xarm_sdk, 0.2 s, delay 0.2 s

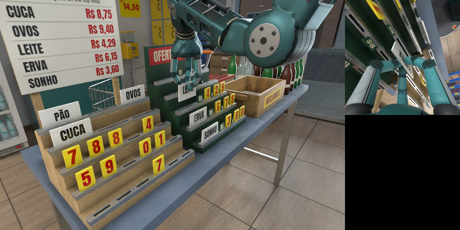R 493 -149 188, 3 1 -100, -44 90 0, 0, tips 0 -6 147, 11 6 150, -5 3 148. Camera 113 376 354, 60 -71 -38, -77 -63 -3
arm.set_servo_cartesian([492.7, -149.0, 188.4, -179.8, 1.6, -153.8])
arm.set_gripper_position(0)
arm.move_thumb(0.0, -6.2, 147.5)
arm.move_index(10.6, 6.1, 149.6)
arm.move_middle(-5.4, 3.1, 148.0)

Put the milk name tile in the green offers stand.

arm.set_servo_cartesian([492.3, -149.1, 161.2, -180.3, 1.2, -154.1])
arm.set_gripper_position(163)
arm.move_thumb(0.0, 14.1, 132.0)
arm.move_index(-22.5, -12.9, 120.6)
arm.move_middle(23.5, -13.8, 120.9)
